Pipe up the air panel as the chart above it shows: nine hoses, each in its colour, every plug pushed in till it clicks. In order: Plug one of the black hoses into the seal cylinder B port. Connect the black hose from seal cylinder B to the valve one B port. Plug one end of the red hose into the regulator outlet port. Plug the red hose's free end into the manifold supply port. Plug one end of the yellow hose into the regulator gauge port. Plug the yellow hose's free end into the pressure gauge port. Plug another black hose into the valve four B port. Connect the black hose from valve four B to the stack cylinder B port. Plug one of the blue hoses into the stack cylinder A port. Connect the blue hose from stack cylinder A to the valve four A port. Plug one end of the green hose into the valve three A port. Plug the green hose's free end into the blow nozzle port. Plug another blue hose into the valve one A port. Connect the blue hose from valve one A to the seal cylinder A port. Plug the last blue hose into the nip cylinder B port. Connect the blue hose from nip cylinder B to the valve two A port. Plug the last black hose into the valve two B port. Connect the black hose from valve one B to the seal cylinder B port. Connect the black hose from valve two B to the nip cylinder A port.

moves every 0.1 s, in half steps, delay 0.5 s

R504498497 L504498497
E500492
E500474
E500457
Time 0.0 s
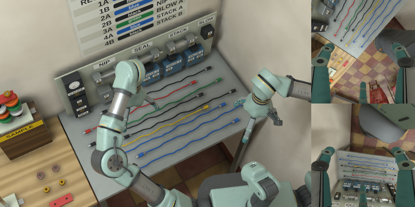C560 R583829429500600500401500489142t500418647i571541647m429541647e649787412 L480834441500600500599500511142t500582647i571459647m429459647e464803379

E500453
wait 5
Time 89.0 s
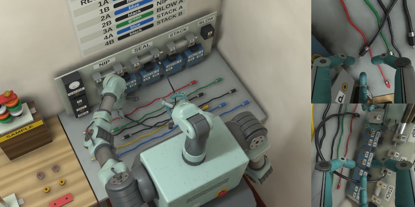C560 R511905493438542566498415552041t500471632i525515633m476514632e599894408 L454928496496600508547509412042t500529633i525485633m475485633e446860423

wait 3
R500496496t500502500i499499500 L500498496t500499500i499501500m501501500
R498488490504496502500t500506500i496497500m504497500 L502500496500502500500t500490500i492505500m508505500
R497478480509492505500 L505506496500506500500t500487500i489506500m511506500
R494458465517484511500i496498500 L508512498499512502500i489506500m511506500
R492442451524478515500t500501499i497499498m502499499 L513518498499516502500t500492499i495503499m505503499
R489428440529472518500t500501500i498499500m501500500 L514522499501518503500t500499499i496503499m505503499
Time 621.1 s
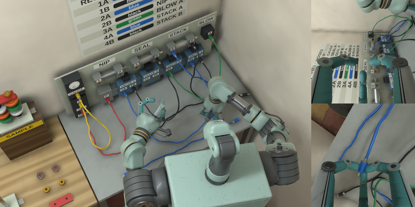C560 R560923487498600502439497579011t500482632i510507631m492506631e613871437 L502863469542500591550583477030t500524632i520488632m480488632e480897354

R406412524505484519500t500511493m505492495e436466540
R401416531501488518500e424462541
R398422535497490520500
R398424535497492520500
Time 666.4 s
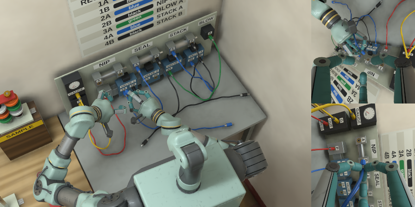C560 R472879488432511572542425551005t500488633i509506633m492505633e575890418 L459858460538568563451572452042t500528633i525485633m475486632e406860375

R487502531e461484516 L495504476514474458500
R494498519e479488515 L497506477514476456500
Re489494511 L499506476517478455500
L497508477517478455500
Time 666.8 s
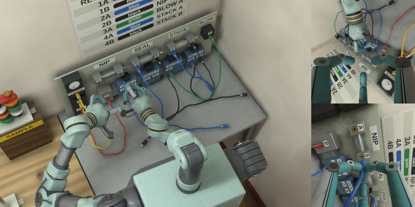C560 R469884499449503586559428538005t500488633i509506633m492505633e555893407 L455856458538558572477581447042t500528633i525485633m475486632e407866367

L497508477517478455500
L497508477514476456500
L497508477514476456500e597556441
L499508476514476456500
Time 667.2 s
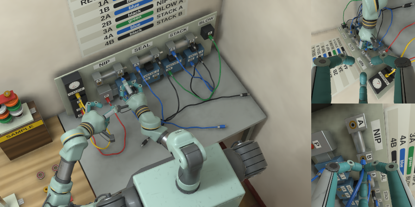C560 R466886505453500588563429533005t500488633i509506633m492505633e546891407 L453857455539544581505587450042t500528633i525485633m475486632e413875356

L499508476517478455500
L499508478516478457500
L498508480515480461500
L499506482511482468500
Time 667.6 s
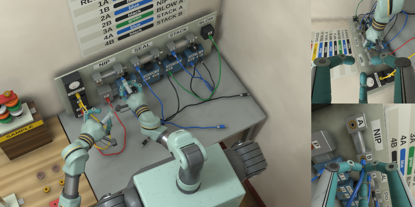C560 R465886506453500588562429533005t500488633i509506633m492505633e546891407 L452858452538527589532586460042t500528633i525485633m475486632e425885344

L499504487508486475500
L501500492504492484500
L502498496503496493500
hold
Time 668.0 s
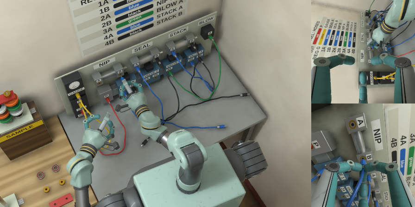C560 R465886506453500588562429533005t500488633i509506633m492505633e546890407 L451859448531510595557577473042t500528633i525485633m475486632e441893335

hold
hold
L503498497
hold
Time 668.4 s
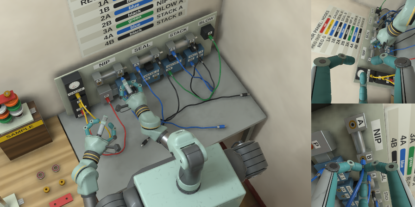C560 R465886506453500588562429533005t500488633i509506633m492505633e546890407 L450860446523501597571568482042t500528633i525485633m475486632e452895331

R504496500
hold
R504496500
hold
hold
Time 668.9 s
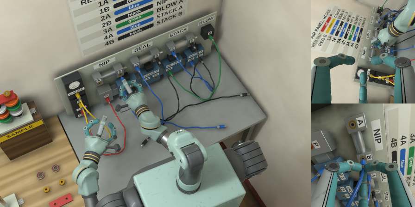C560 R465886506453500588562429533005t500488633i509506633m492505633e546890407 L450860446523500597572568483042t500528633i525485633m475486632e452895330

R503496499500502500500
R500498504498502499500
R499498508
R497498512498502499500
R497498512
R498498510
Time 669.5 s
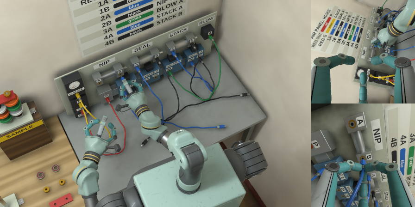C560 R466886506453500588562429533005t500488633i509506633m492505633e546890407 L450860446523500597572568483042t500528633i525485633m475486632e452895330

R498498510
hold
hold
R501496503
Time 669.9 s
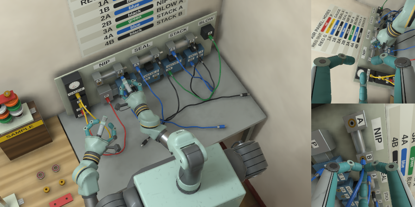C560 R465886507454501589563429533005t500488633i509506633m492505633e545890408 L450860446523500597572568483042t500528633i525485633m475486632e452895330

hold
hold
R499496506
R497494512
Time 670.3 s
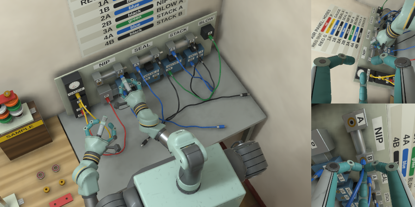C560 R465886509454501589562429533005t500488633i509506633m492505633e544889409 L450860446523500597572568483042t500528633i525485633m475486632e452895330

R495494517
R492492523
R490492528
R489492530
R488492534
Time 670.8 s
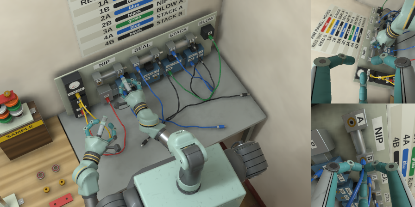C560 R464886509454501589562429533005t500488633i509506633m492505633e544889409 L450860446523500597572568483042t500528633i525485633m475486632e452895330

R487492536
R489492532
hold
R493490527
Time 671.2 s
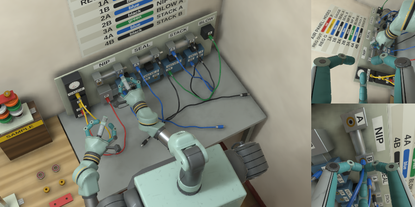C560 R464886510454501589562429533005t500488633i509506633m492505633e542888410 L450860445523500597572568483042t500528633i525485633m475486632e452895330

hold
hold
hold
R500494511e504498510
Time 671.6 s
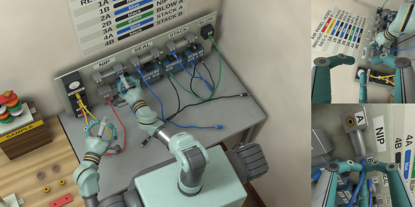C560 R463886511454501589562429533006t500488632i509506633m491505633e541887412 L450860445523500597571568483042t500528633i525485633m475486632e452895330

R505496498
R507498494
hold
Rt500509492i486491486m514492486
R506496496t500494498i502500496m497501496
Rt500484501i514507499m485509499
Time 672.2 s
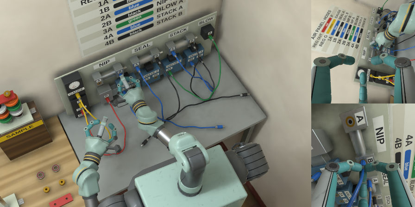C560 R463886511454501589562429533006t500488632i509506633m491505633e541887412 L450860445523500597571568483042t500528633i525485633m475486632e452895331

Rt500482501i517509500m482511500
Ri516509502
Rt500495500i507504501m493504501
hold
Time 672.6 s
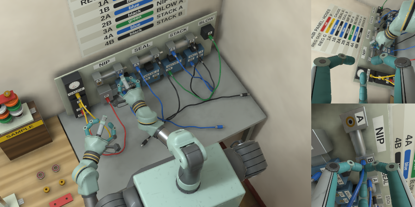C560 R463886511454501589563429533005t500488632i509506633m492505633e542888411 L450860446523500597572568483042t500528633i525485633m475486632e452896331

Rt500501500
hold
hold
hold
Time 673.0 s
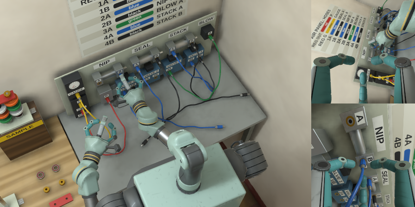C560 R464886511454501589563429533041t500471633i524514632m476514632e543888411 L450860446523500597572568483042t500528633i525485633m475486632e452896330

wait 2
R503498497
R505498493
R510496487
R515494474
R521488461
R528482445498498499500
R535470432
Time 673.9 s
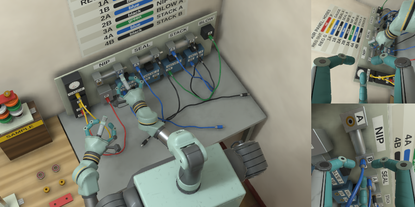C560 R464886511454501589563429533042t500471633i525515633m475515632e543888411 L450860446523500597572568483042t500528633i525485633m475486632e452896330

R543462420497492497500e575524477
R550454413495486491500
R555452411492478488500
R558452410489474485500
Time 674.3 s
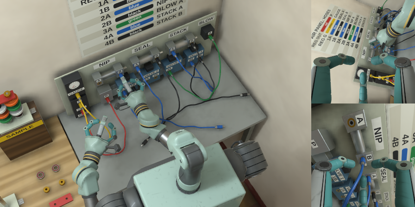C560 R465886508454501589562429533042t500471633i525515633m475515632e545890408 L450860446523500597572568483042t500528633i525485633m475486632e452896330

R561454413488474482500e609496529
R560456421489476480500
R552464439489482480500
R539474460490488483500
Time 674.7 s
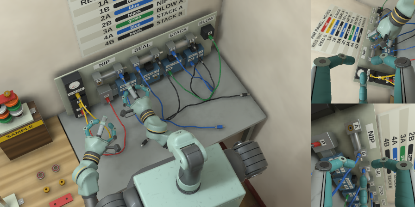C560 R472880494450504587559428537042t500471633i525515633m475515632e555893404 L450860446523500597572568483042t500528633i525485633m475486632e452896330

R523484477
hold
hold
hold
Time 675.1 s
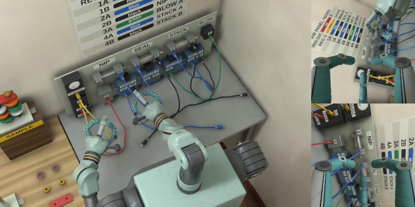C560 R481873481440515579546426549042t500471633i525515633m475515632e573894407 L450860446523500597572568483042t500528633i525485633m475486632e452895330

hold
hold
hold
hold
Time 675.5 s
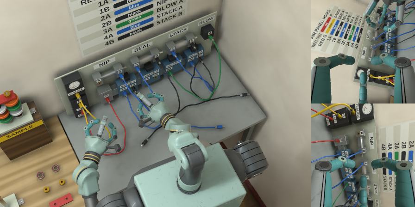C560 R485871477438521576539425553042t500471633i525515633m475515632e578893410 L450860446523500597572568483042t500528633i525485633m475486632e452895330

hold
B501498496
B503490484
R502498501 B506480466
B509469448
B511462435
B512457428
B512456428
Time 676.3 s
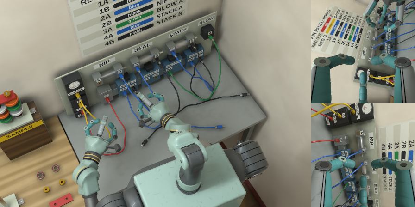C560 R486871477439521576540425553042t500471633i525515633m475515632e578893410 L451860447523500597572568483042t500528633i525485633m475486632e453895330

B512460434
B510467445
B507477460
B503488478
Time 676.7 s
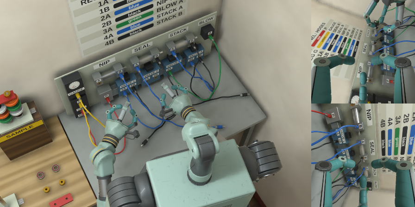C560 R515871490451522584547425547042t500471633i525515633m475515632e595893410 L476860465538500593568568472042t500528633i525485633m475486632e460896347

hold
hold
hold
hold
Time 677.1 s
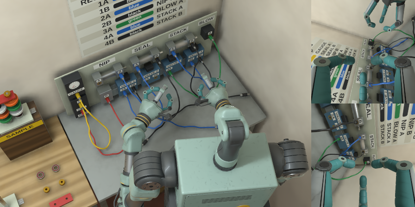C560 R553871499466521591555425538042t500471633i525515633m475515632e617893406 L511860481553500585562568461042t500528633i525485633m475486632e473895368

hold
hold
hold
hold
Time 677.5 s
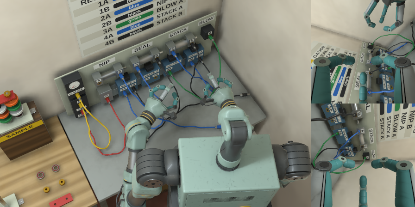C560 R556871499468521592555425537042t500471633i525515633m475515632e621893404 L513860482555500584562568460042t500528633i525485633m475486632e476895372

hold
hold
hold
hold
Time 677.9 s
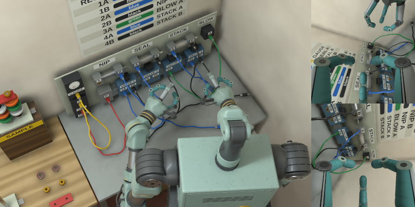C560 R557871500468522592555425537042t500471633i525515633m475515632e621893404 L514860483555500584561568460042t500528633i525485633m475486632e476895373

R504504496498498498500
R504512492494496494500
R509528486489494487500
R511540483483490481500
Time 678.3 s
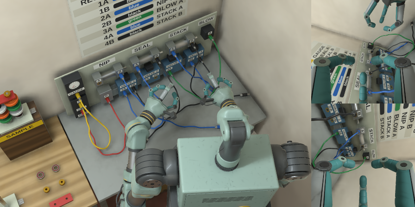C560 R557871499468521592555425537042t500471633i525515633m475515632e621893404 L513860482555500584562568460042t500528633i525485633m475486632e476895373

R515554479477486477500
R517564477471484472500
R519566477468484470500e540480530
R519564479464484470500e530478538
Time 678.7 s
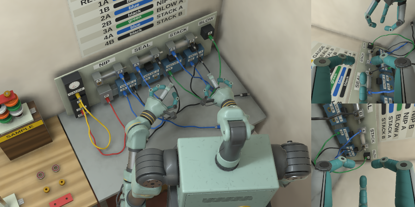C560 R557872499468523592554425538042t500471633i525515633m475515632e622893404 L514860482555500584561568460042t500528633i525485633m475486632e476895373

R517558483459486472500e520476547
R517550485457486474500
R517544489455488474500
R516540491453490476500
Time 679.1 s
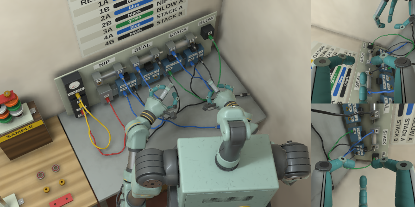C560 R559880496465536586543424549042t500471633i525515633m475515632e627891406 L514860482555500584561568460042t500528633i525485633m475486632e476895373

R516538493453492476500
R515538491453492476500
R517546489453492476500
R517554485453492476500
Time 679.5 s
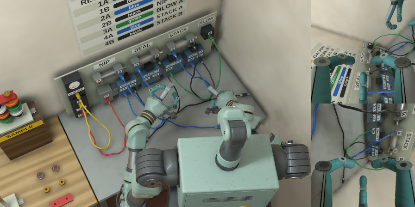C560 R562892493466561571525433570042t500471633i525515633m475515632e631888412 L514860482555500584561568460042t500528633i525485633m475486632e476895373

R519568481453494476500
R521576477453496476500
R523584473455496474500
R526588471455498474500
